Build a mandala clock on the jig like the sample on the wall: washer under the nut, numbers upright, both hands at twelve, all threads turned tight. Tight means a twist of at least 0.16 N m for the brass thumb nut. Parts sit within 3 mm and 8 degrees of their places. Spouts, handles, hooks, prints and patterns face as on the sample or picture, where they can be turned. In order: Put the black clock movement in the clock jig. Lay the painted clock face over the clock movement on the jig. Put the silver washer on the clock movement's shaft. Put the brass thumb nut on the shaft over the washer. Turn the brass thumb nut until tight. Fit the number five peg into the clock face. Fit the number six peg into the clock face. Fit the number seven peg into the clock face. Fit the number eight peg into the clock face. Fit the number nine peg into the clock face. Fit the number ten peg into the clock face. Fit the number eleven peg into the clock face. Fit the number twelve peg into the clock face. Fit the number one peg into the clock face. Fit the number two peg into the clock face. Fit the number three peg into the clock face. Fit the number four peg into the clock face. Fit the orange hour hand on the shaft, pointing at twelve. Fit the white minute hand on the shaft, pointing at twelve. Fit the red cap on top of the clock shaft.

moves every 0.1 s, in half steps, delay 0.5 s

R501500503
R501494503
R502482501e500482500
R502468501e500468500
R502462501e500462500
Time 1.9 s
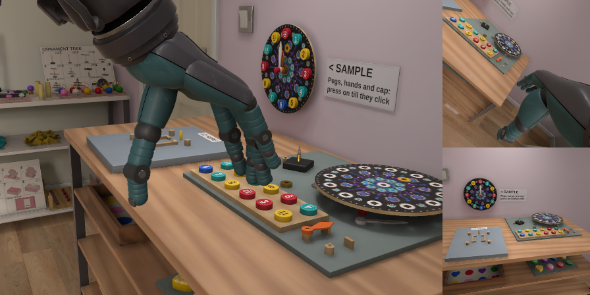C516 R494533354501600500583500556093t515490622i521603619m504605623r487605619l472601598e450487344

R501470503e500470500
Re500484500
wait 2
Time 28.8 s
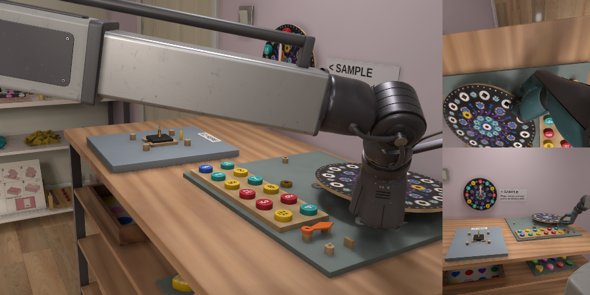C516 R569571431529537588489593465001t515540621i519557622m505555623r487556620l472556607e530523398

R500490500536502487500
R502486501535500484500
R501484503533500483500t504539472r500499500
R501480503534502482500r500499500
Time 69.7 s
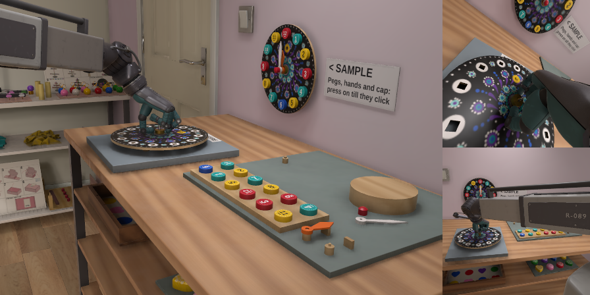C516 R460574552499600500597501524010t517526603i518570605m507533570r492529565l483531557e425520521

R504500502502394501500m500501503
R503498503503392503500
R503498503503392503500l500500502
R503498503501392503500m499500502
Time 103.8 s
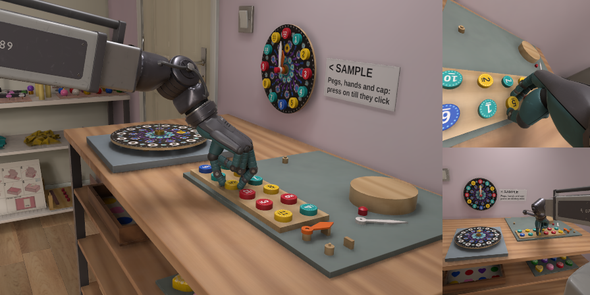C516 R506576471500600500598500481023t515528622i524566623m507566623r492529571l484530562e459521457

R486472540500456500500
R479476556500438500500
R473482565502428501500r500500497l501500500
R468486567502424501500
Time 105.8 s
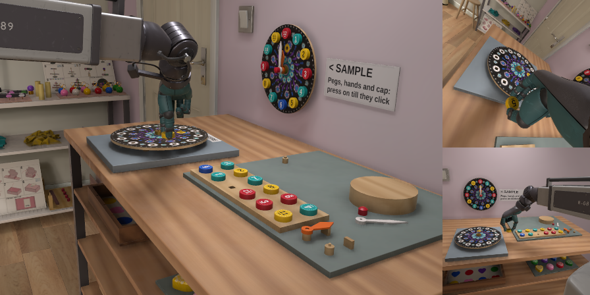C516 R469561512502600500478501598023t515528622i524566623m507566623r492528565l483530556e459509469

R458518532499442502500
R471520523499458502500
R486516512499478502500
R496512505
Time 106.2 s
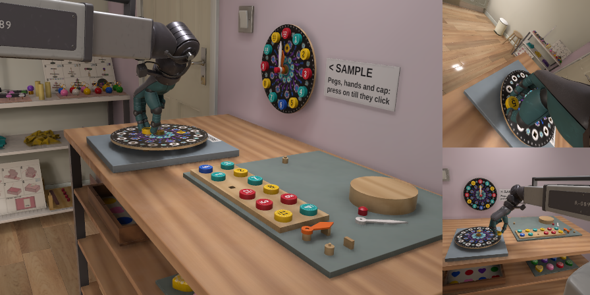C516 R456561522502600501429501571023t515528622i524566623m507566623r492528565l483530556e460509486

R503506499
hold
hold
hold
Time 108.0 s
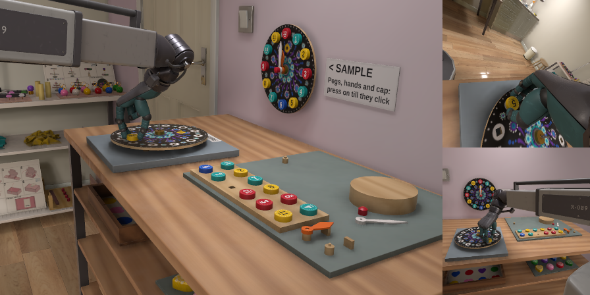C516 R446568531501600502406500534023t515528622i524566623m506566623r492528565l483530556e458516504

Rt500499500i500501500m500501500r500500499l501500500
Rt500497500i500503500m500503500l501500500
Rt500495500i500505500m500505500r500500503l500500502
Rt500496500r500499505l500500509
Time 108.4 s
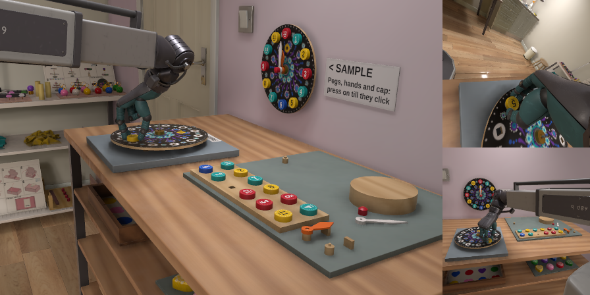C516 R446568531501600502406500534025t515527622i524567623m506566623r492528565l483530557e458516504

Rt500498500r499502508l500500507
Rr499501506l499501510
R503490499t500497500i500504500m500504500r499501504
R503482499t500493500i500507500m500507500r500501503
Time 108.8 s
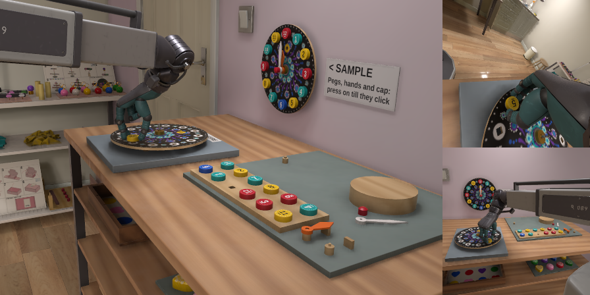C516 R446568531501600502406500534029t515525622i524569623m506568623r492528565l483530556e458516504

R501484498t500490500i500510500m500510500r500501503l500502504
R501488498t500491500i500509500m500509500r500501502l501501502
Rr500501502l501501502
hold
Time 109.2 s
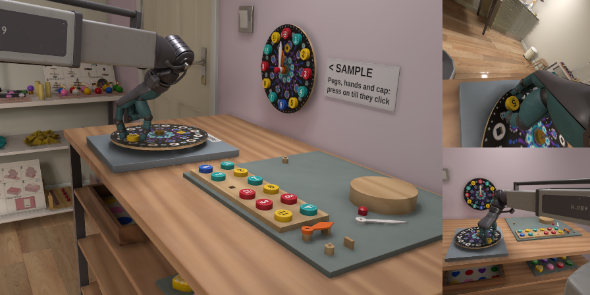C516 R446568531501600502406500534036t515522622i524573623m506573623r492529572l483530564e458516504

hold
hold
R512500498503492503500
R522502499505480509500l500500501
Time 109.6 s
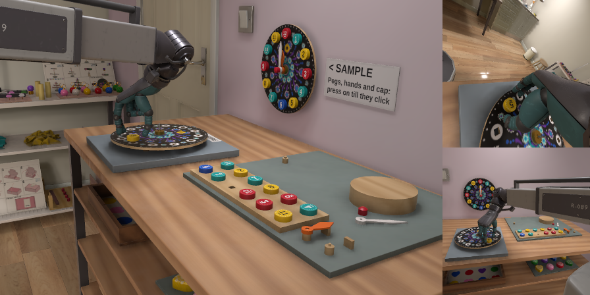C516 R446565531501600502406500534057t515512622i524584623m506583623r492530577l482532569e458513504

R536504498509466515500
R544506499510458517500
R542508498510460517500
R533510499507468514500
R520508500502480510500
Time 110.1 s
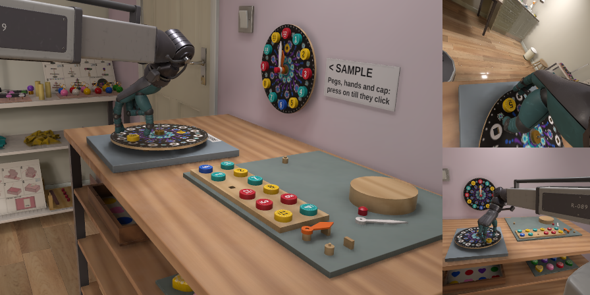C516 R447565531500600503405499532060t515510622i524585623m506585623r492531578l482532570e459513504

R509506499500492504500
R503508499
R503512499
R503522497500502489500
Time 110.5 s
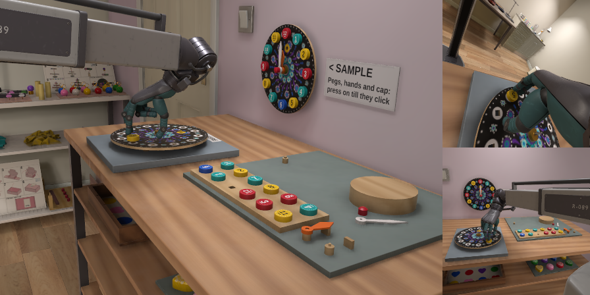C516 R454566531487599508401487505060t515510622i524585623m506585623r492531578l482532570e472518510

R503530497500502478500i499499500
R503530499501502483500
R506526500t502497501
Rt503496501m501497501
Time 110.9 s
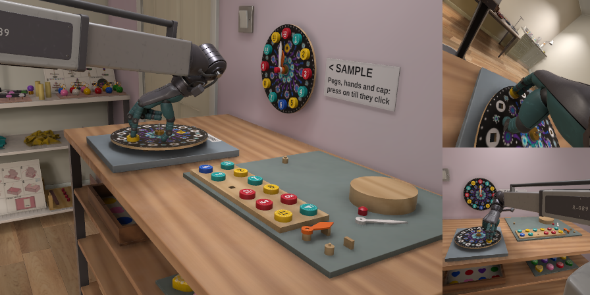C516 R456568531482598508402483496060t515510622i524585623m506585623r492531578l482532570e476520513

R506524502i500497500m501495501
R501516503498500504500t504494501i500495500
R499506502498500510500t504493501i500495501m501493501
R500494500498500510500t504493501i499495501
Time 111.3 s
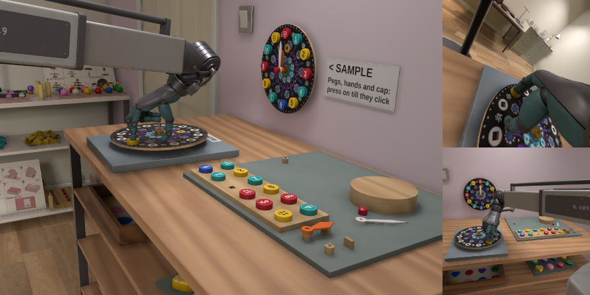C516 R456569530491599509400492497060t513513621i524587623m506588622r492531578l482532570e473519512

R500482500500500506500i500498501m500495501
R498476499496500498500t503495501i500501500m499501500
R496476498493500491500t499501500m499503500
R498482499496500490500t498503499i500502499
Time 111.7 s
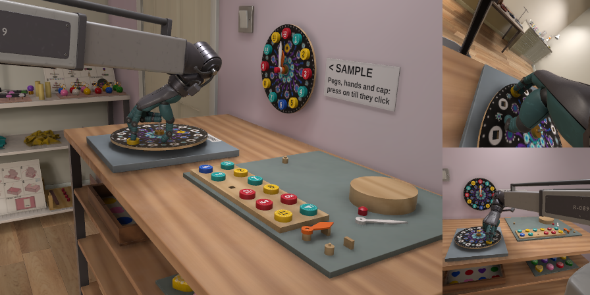C516 R457569530489599509401489496060t514513621i524587623m506588623r492531578l482532570e474520512

R500488500499500493500
R501494498500500496500
Rt499501500
R503500499
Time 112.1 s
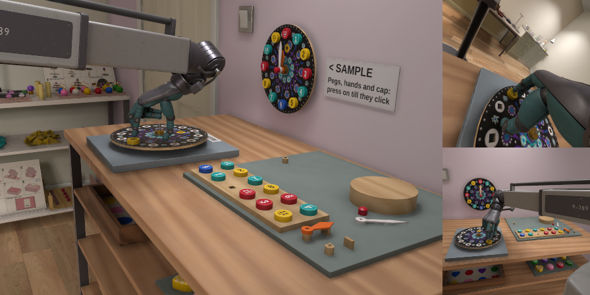C516 R456566531485599507401485496061t517506623i524583624m507582624r492531578l482532570e475518513

hold
R503500499500502500500i500504499m500498499
R505498493500512500500t500504500i500500499m500495499
R511498489500524500500t500507500i500496500m500495500
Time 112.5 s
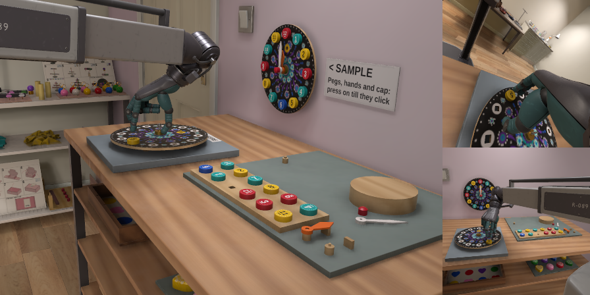C516 R456564531491599505400491497061t516510622i524585623m506585623r492531578l482532570e472514513

R518496482498544499500t500510500i500491500m500495500
R525494476498562499500i500490500m500495500
R529494473499574497500t500501500i500492500m500495500
R531494472499578497500t500505499i500498500m500494499r500500498l501500499
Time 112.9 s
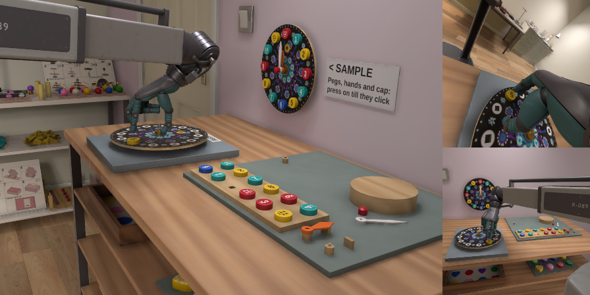C516 R456564531492600505400492497060t515510622i524586623m506584623r492531578l482532570e472514513

R532496470499578497500t500494500i500498500m500499500r499500500l500501500
R532498470498576499500t500498500m501500500
R531498472498578499500t500500501m500501501
R531498472498578499500t500502500
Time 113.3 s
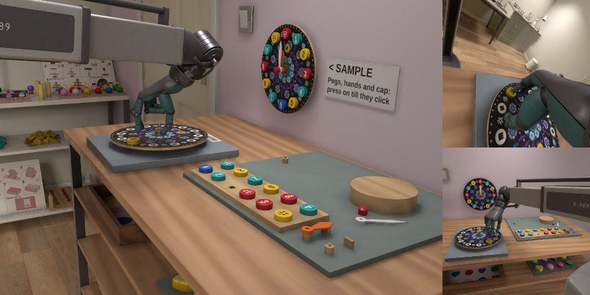C516 R459563527494600506404492527045t515519622i524579623m506578623r492531578l482532570e474513502

R534500471496578498500t500504500i500497500m500497500r500500499
R533502473496578498500t500502500i500500499m500499500
R532502475498578499500i500501500
R533502473498576499500m500501500
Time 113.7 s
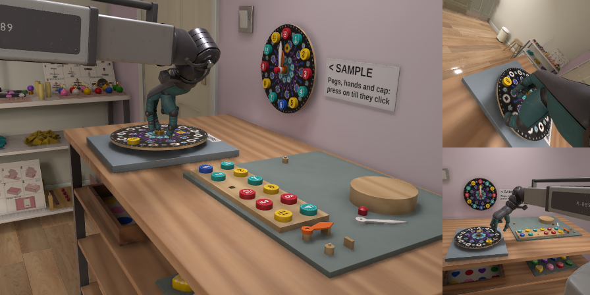C516 R466562522498600507434494575043t515517622i524575623m506574623r491531578l482532570e470512483

R533504473496578498500m500501500
R532504475496578498500
R532506475498578499500
R535506473497578501500
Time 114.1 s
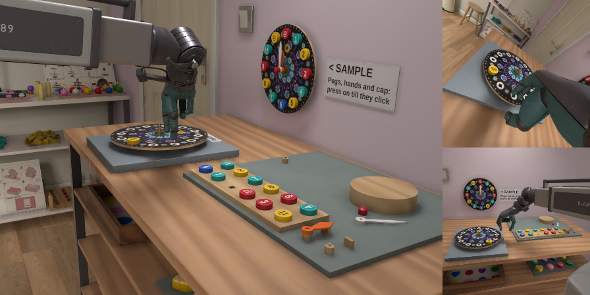C516 R472562516501600505485495599038t515520622i524573623m506573623r491531578l481533570e461511470

R533508473497578501500
R531508472498578499500
R528508469496580498500
R527508466497580501500
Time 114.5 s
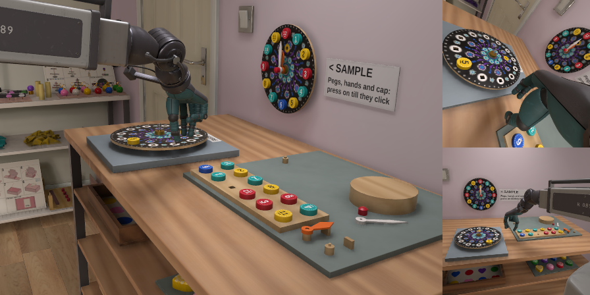C516 R480562509502600502547497588039t515521622i524575623m506574623r491531578l481533570e450511465

R527510466497580501500
R525512467497576501500
R520514474498560499500
R514516482498542499500
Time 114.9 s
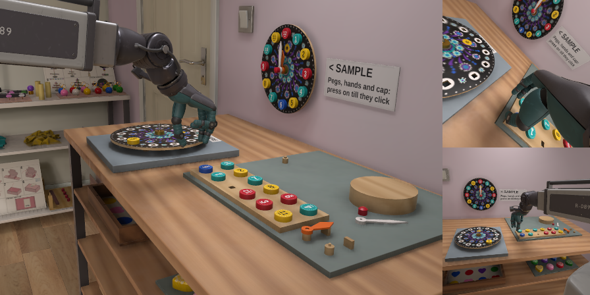C516 R486564503501600501587498549039t515521622i524575623m506574623r491531578l481533570e446511469

R508514490497522501500
R505512498497508501500
hold
hold
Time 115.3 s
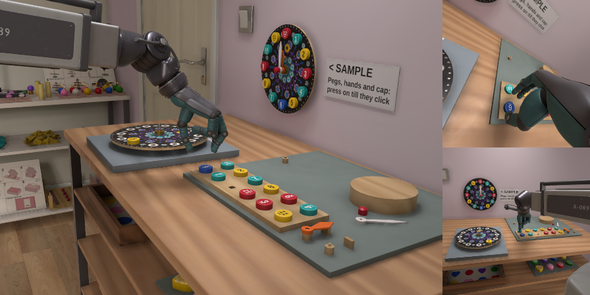C516 R491566497500600501600500501039t515521622i524575623m506574623r491531578l481533570e447513474

hold
hold
hold
R503504499
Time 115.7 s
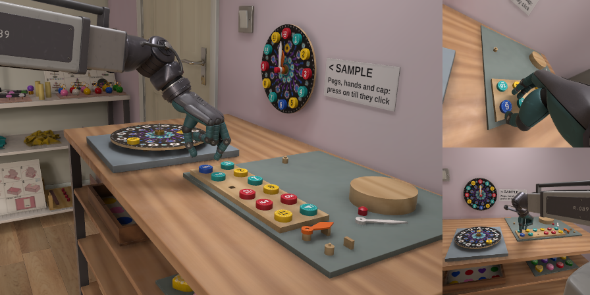C516 R492568495500600500598500481039t515521622i524575623m506574623r491531578l481533570e448515477

R501510498
R501518498
R502524501
R502526501
R502522501
R503516499
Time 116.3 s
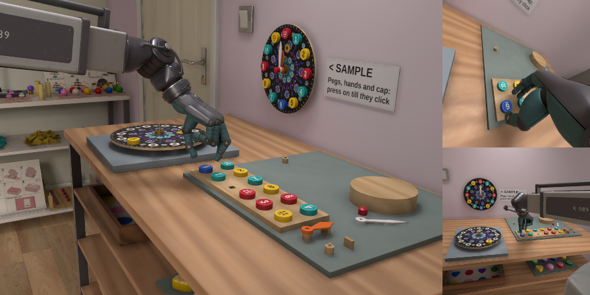C516 R492569495500600500598500481039t515521622i524575623m506574623r491531578l481533570e448515478

R503510499
hold
hold
Rt500504500i500495500m500496500
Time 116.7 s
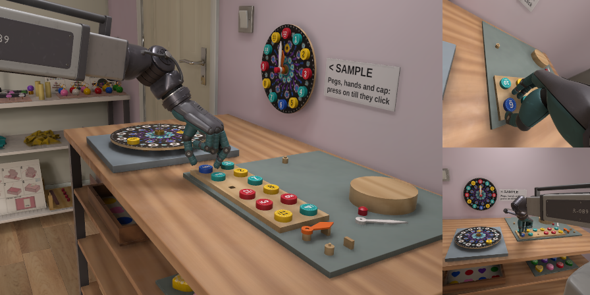C516 R492574495500600500598500481039t515521622i524575623m506574623r491531578l481533570e448519478

Rt500507500i500492500m500493500
Rt500511500i500489500m500490500
Rt500511500i500493500m500494500
Rt500505500i500495500m500494500
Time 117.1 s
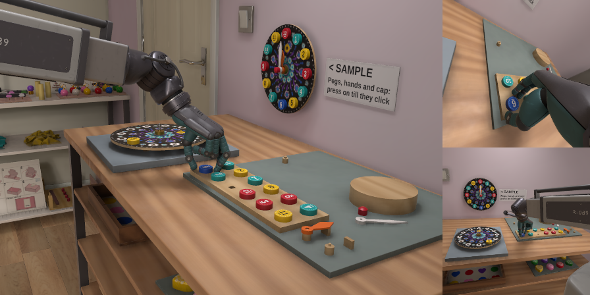C516 R492576495500600500598500481039t515521622i524575623m506574623r491531578l481533570e449521478

Rt500505498m500498499
Rt501513495i499492498m500494497r501499496l501499498
Rt502520492i498489497m500491495l502499496
Rt502521492r500499496
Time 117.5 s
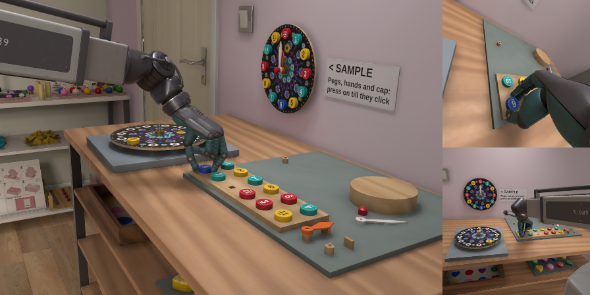C516 R492576495500600500598500481026t515526623i524567623m506567623r491531578l481533570e449521478

Rt502521493i498489498m499490497r500499496l502500496
Rr500499496l501500496
Rr500499496
Ri498488497r500499496l501499496
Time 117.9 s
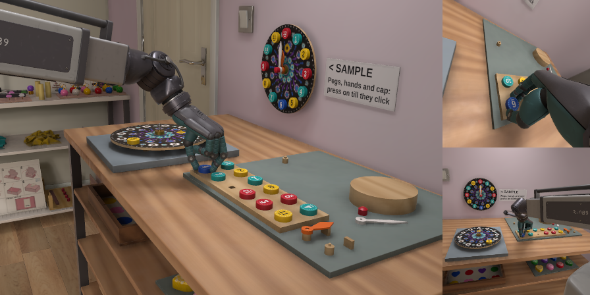C516 R492576495500600500598500481024t515526622i524565623m506565623r491531577l482532569e449521478

R501500498r500499496l501500496
R501494498
R501486498r500499496l500500497
R502474501
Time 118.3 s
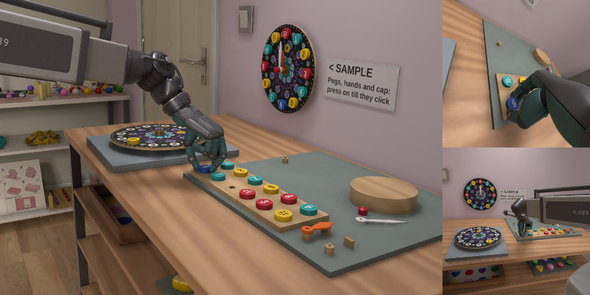C516 R492576495500600500598500481023t515527622i524564623m506565623r492530572l483532563e449521478

R498468504500494500500m500490496r500500496
R494466510500482500500t501517495i499490498m500492497
R483468519500464500500
R474470530500444500500r500501497
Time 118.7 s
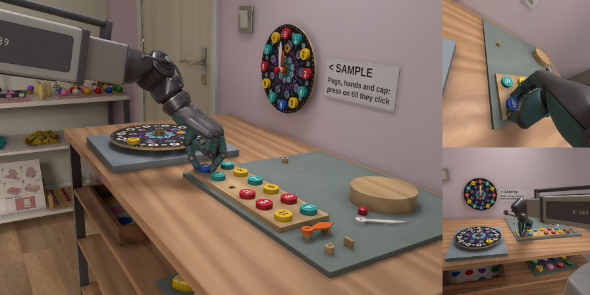C516 R492575495500600500598500481023t515527622i524565623m506565623r492529568l484531559e448521478

R467474538502430501500t502518494m500491496
R464476544501422503500t502521493i498489497m500490496
R462480545501420503500l501500500
R458486543502420501500m500491496
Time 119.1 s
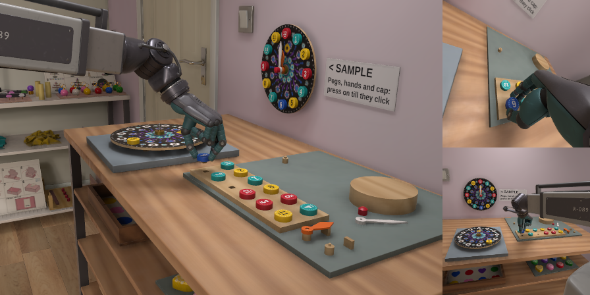C516 R491568496500600500600500490023t515527622i524565623m506565623r492528565l483531557e447516477

R454494542502420501500
R453498541501420503500
R451500538501420503500
R450500537503420503500
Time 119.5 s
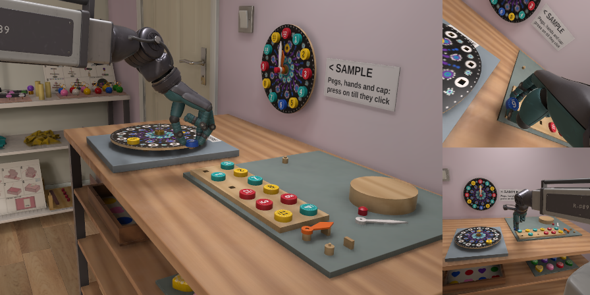C516 R483563505500600499591501541023t515527622i524564623m506565623r492529564l483531557e444510472

R450500537503420503500
R450500537501420503500
R450500537501420503500
R450500537501420503500
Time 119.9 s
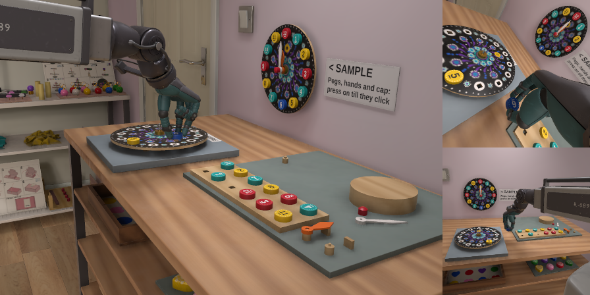C516 R473561514501600498554501584023t515527622i524564623m506565622r492529564l483531556e444509470

R450500537501420503500
R449500539498420504500
R450500537498420504500
R451500538501420503500
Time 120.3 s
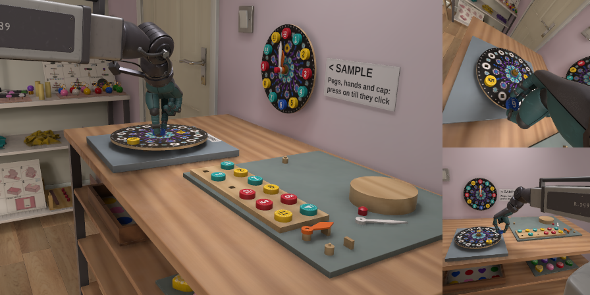C516 R462561521502600498499502600023t515527622i524564623m506565622r492529564l483531556e448509475

R452504536501420503500
R452510536499424502500
R461518531499434502500
R474522521499450502500
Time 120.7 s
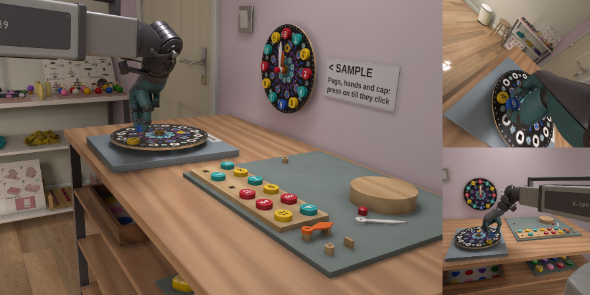C516 R451561530503600499445502583023t515527622i524564623m506565622r492529564l483531556e452509487

R485520511499468502500
R494514504499486502500
R499508502t503521493
hold
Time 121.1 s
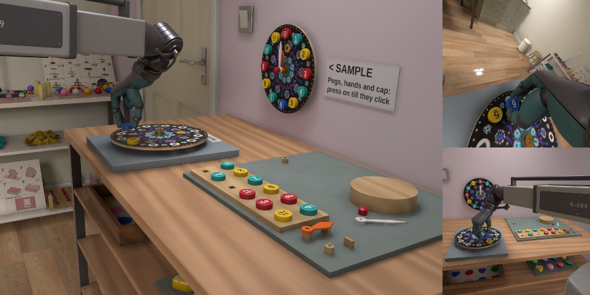C516 R440563538503600501409502541023t515527622i524564623m506565622r492529564l483531556e453510506

hold
hold
hold
hold
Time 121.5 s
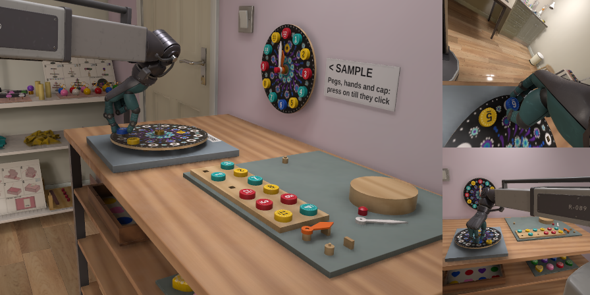C516 R437567540502600501402502522023t515527622i524564623m506565622r492529564l483531556e451514516

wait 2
R501502498499506502500
R501504498499512502500
R501506498499510502500
R501506498
hold
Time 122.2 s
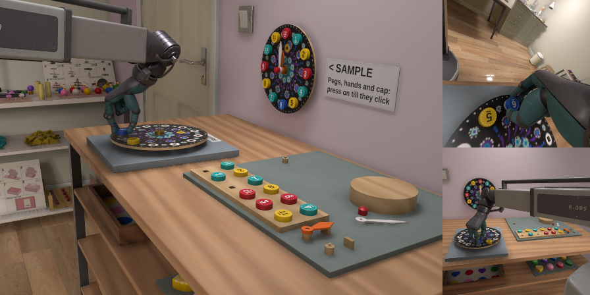C516 R437567540502600501402502522023t515527622i524564623m506565622r492529564l483531556e451514516

R503502499t502516495i499491498m500493498
Rt501505499i500497500m500498500r500500499
Rt500499500i500501500m500501500r500500501l500500501
Rr499500500l499500500
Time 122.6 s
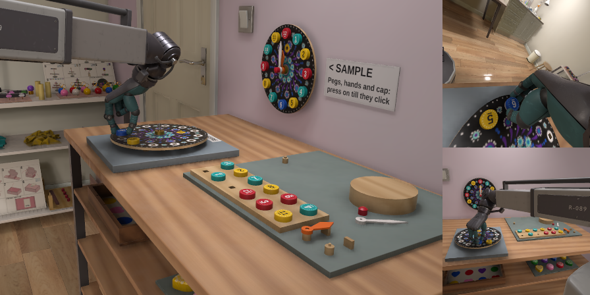C516 R437568540501600500404501528023t515527622i524564623m506565622r492529564l483531556e451515515

Rt500499500i499501500r500500499l500500499
Rm500501500r500500499l501500500
Rt500497500i500503500m500503500l501500500
Rt500495499i500508499m500507499r500500503l501499504
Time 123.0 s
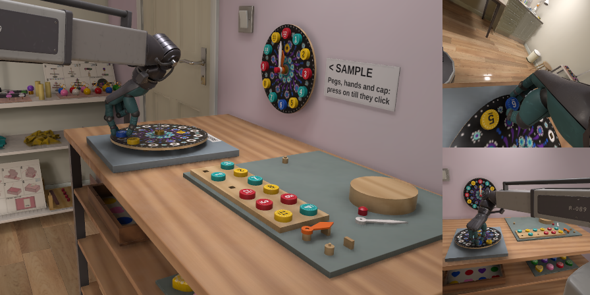C516 R437568540501600500404501528024t515526622i524565623m506566623r492529564l483531556e451515515

Rt500496500m500505500l500499506
Rt500499500i500504499r499501509l500500507
Ri500501500m500501500r499501506l500501506
R500492500t500498500i500503500m500504500l500502509
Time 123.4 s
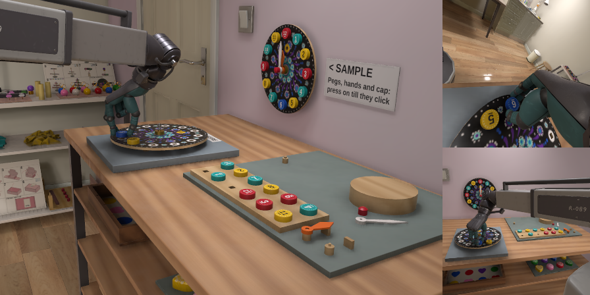C516 R437568540501600500404501528027t515525622i524567623m506567623r492529564l483531556e451515515

R500484500t500494500i500507500m500508500r500501503
R503482499t500490500i500510500m500510500r500501503
R503486499t500489500i500511500m500511500r500501503
Rt500488500i500510500m500511500r499501502l500501502
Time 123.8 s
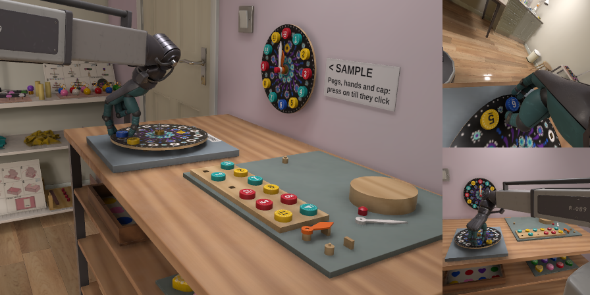C516 R437568540501600500404501528038t515521622i524573623m506572623r492529569l483530561e451515515

Rt500488500i500511499m500511500l500501502
Rt500491500i500508499m500509500
hold
hold
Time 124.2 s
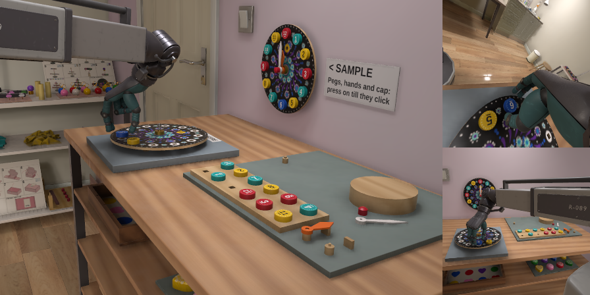C516 R437566540501600500404501528049t515516622i524580623m506580623r492531576l482531568e451513515

R514500497503494503500
R527502498506486507500
R542504498509476510500
R551506497512468514500
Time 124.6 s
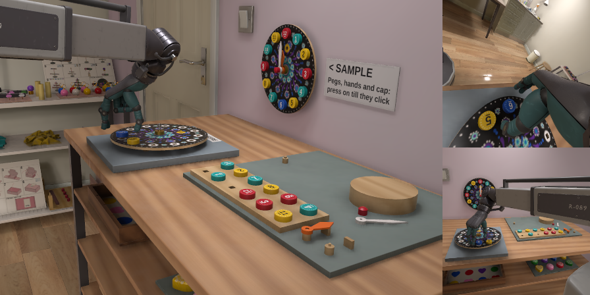C516 R437565540501600500404501528076t515502622i524593622m506593623r491532578l482532570e451513515

R551510497511468515500
R542510498508474512500
R527510498506484507500
R512508498
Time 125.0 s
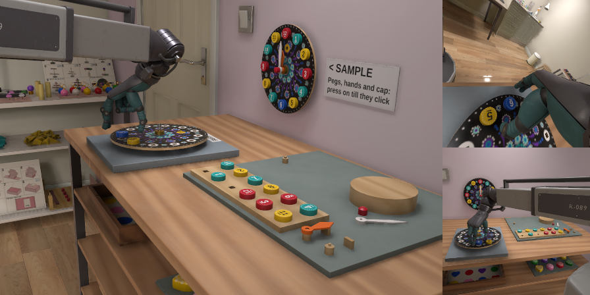C516 R439565540499600502403498523080t515500622i524594622m506595623r491532578l482532570e454514515

R503508499
R503510499
R505520498499502491500
R505530498500502485500
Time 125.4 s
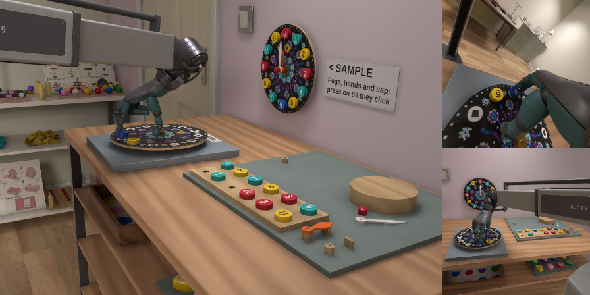C516 R449567540487599509401487500080t515500622i524594622m506595623r491532578l482532570e469519519

R507530499498500488500m500497501
R509526499t502497500m501496501
Rt503496500
R506524500m502493502
